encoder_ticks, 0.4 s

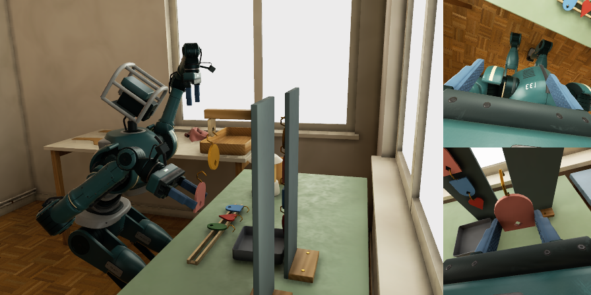R joints 146 104 -110 109 -105 65 13, 451 -548 243, 88 -12 -46, -13 -99 1, 57. L joints 167 32 -108 89 155 -115 62, 248 146 412, 0 0 -100, 0 -100 0, 110. Torso joints 175. Base. Camera 719 -1443 599, -21 95 -23, 98 21 -3
3707,3226,792,3286,851,2791,2197,57,3946,2409,817,3064,3816,737,2757,110,175,0,0,2048

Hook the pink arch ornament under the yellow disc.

3724,3253,717,3160,895,2387,2048,45,3946,2410,817,3065,3816,738,2757,110,175,0,0,2048
